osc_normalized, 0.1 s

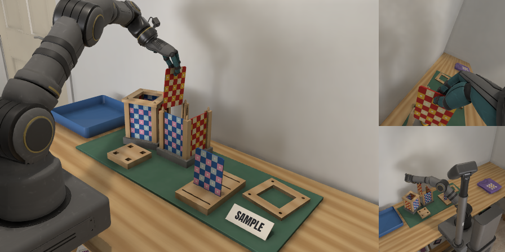R 597 105 281, 40 -10 -91, -12 -99 6, 0, tips 13 33 104, 18 44 106, 4 45 106. Base. Camera -167 -582 559, 71 58 -41, 64 -77 3

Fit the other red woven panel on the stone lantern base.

[-0.010, 0.007, -0.002, -0.009, 0.004, 0.012, 1.00, 0.000, 0.000, 0.000, 0.000, 0.000, 0.000, 0.000, 0.000, 0.000, 0.000, 0.000, 0.000]
